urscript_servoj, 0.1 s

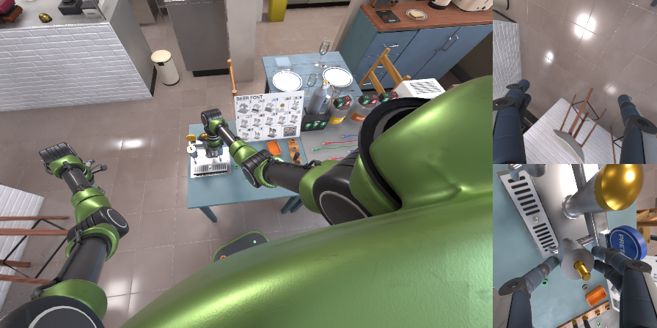R joints -9 30 54 16 -102 42, 636 -130 964, 25 -15 -96, 81 -51 29, 49, tips 0 -34 146, 12 33 147, -12 33 147. L joints 18 36 57 -13 -103 -16, 688 442 1044, 45 16 -88, -89 4 -45, 126, tips 0 75 145, 12 -74 147, -12 -74 147. Torso joints 831. Base. Head -27 63. Camera 93 -27 1816, 40 -20 -89, -45 -89 0
servoj([-0.1546, 0.5319, 0.9480, 0.2741, -1.7772, 0.7317]) # right
rq_move(155) # right
set_thumb([0.000, -0.034, 0.146]) # right
set_index([0.012, 0.033, 0.147]) # right
set_middle([-0.012, 0.033, 0.147]) # right
servoj([0.3098, 0.6307, 0.9982, -0.2202, -1.7988, -0.2832]) # left
rq_move(0) # left
set_thumb([0.000, 0.075, 0.145]) # left
set_index([0.012, -0.074, 0.147]) # left
set_middle([-0.012, -0.074, 0.147]) # left
set_torso([0.831])
set_base([0.000, 0.000, 0.0000])
set_head([-0.4643, 1.0998])

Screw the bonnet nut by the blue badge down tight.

servoj([-0.1585, 0.5411, 0.9330, 0.0591, -1.8752, 0.1522]) # right
set_head([-0.4672, 1.0998])
